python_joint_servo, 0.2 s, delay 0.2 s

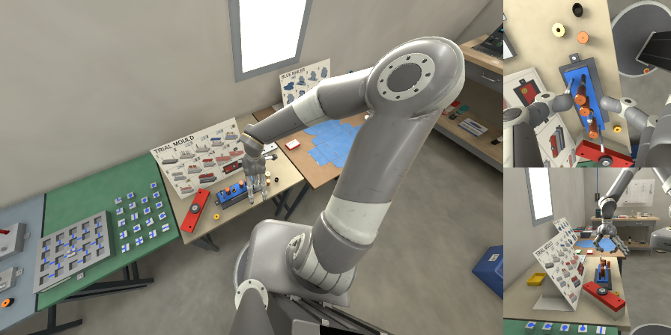R joints 17 33 58 131 -59 47 -137, 385 226 144, 0 0 -100, -94 -34 0, 38, tips 0 -32 158, 30 124 157, 0 30 160, -30 125 157. Torso joints 865. Base. Camera 6 168 859, 51 9 -85, 17 -99 0
arm.servo_j([0.292, 0.582, 1.021, 2.282, -1.022, 0.816, -2.386])
arm.gripper.move(0.038)
arm.move_thumb(0.000, -0.032, 0.158)
arm.move_index(0.030, 0.124, 0.157)
arm.move_middle(0.000, 0.030, 0.160)
arm.move_ring(-0.030, 0.125, 0.157)
torso.move(0.865)
base.move(0.000, 0.000, 0.000)

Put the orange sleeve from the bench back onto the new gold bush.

arm.servo_j([0.308, 0.657, 0.836, 2.286, -1.123, 0.694, -2.269])
arm.move_index(0.030, 0.124, 0.158)
